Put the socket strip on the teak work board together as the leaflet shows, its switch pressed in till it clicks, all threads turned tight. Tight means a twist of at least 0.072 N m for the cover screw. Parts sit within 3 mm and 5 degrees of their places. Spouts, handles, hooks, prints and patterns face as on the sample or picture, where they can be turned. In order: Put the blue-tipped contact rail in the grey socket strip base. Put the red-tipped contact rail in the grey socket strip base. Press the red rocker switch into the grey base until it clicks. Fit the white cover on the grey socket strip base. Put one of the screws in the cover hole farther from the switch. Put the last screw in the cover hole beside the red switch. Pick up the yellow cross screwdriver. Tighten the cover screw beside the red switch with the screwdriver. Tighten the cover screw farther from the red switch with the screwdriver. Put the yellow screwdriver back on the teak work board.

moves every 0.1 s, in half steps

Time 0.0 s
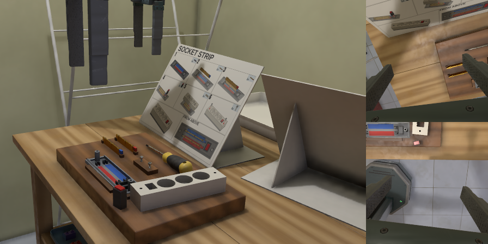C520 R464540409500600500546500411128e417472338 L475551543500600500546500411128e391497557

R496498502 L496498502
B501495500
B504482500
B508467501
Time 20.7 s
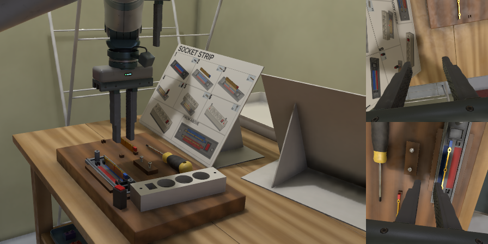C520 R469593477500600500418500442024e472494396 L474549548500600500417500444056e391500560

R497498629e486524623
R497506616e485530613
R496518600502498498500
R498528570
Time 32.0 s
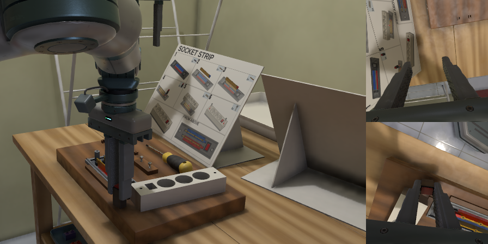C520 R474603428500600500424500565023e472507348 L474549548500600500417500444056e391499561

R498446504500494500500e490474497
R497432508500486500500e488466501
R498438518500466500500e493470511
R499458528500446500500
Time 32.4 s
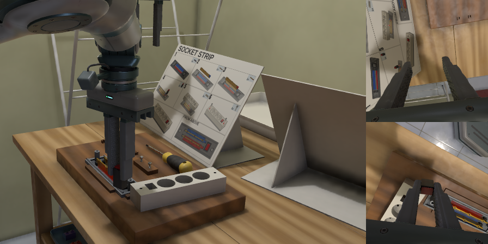C520 R474593430500600500416500555023e470502348 L474549548500600500417500444056e391500561

R498480534500432500500
R498492538500426500500
R497498540500424500500
R497498540500422500500e515506542
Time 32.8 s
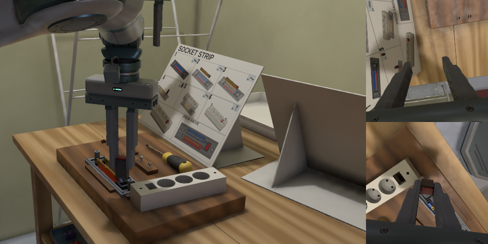C520 R474592436500600500401500514023e472502353 L474549548500600500417500444056e391500560

R498498538500422500500e513504542
R498498538500424500500
R498498538500424498500
R498502538500426498500
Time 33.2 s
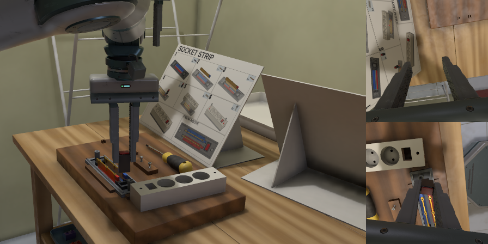C520 R474592443500600500405500467023e474503360 L474549548500600500417500444056e391500560

R498518532502436500500
R497534526500452500500
R498542514500472500500e513524524
R499538506e510520519
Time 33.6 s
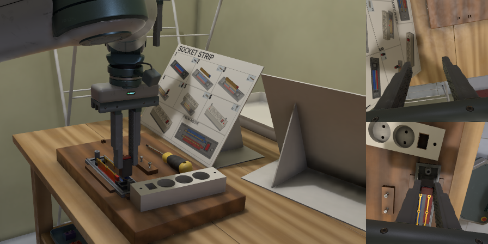C520 R474597447500600500418500443023e477507365 L474549548500600500417500444056e391500560

R498524502e505510507
hold
hold
hold
R498498500500498500500
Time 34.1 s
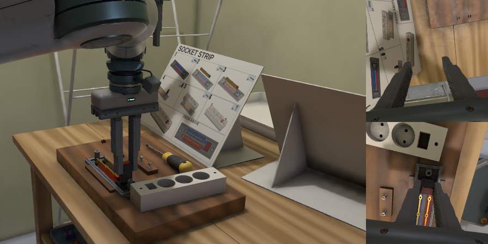C520 R474600447500600500418500443023e477508366 L474549548500600500417500444056e391499561

R498504500
R498508498
R498508498
R498504500
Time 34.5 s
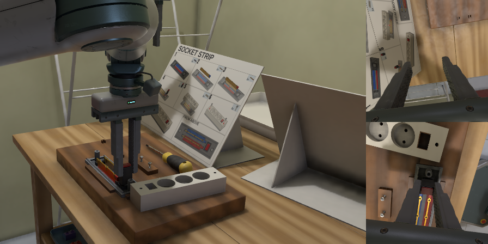C520 R474601447500600500419500442023e477509366 L474549548500600500417500444056e391499561

R498502500
hold
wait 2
R498500502
R496500502
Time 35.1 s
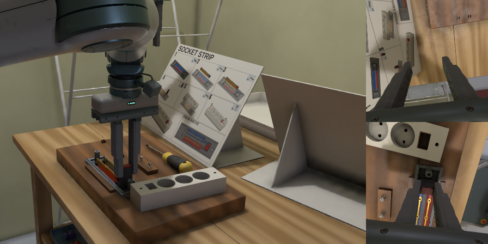C520 R474602447500600500419500442023e477509366 L474549548500600500417500444056e391499561

hold
R494500499
R496500500
hold
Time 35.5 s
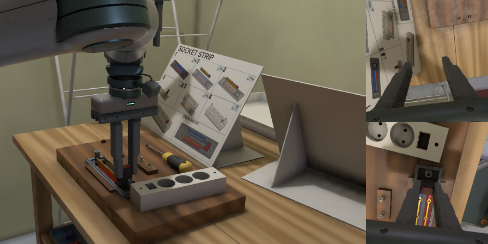C520 R474602447500600500419500442023e477509366 L474549548500600500417500444056e391499561

R498504500
R498506500
hold
R498502502
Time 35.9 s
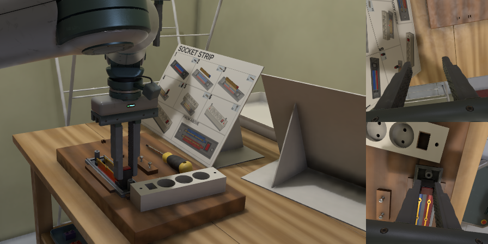C520 R474603447500600500419500442023e478510366 L474549548500600500417500444056e391499561

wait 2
R498500500
R498504500
R498508500
R498512500
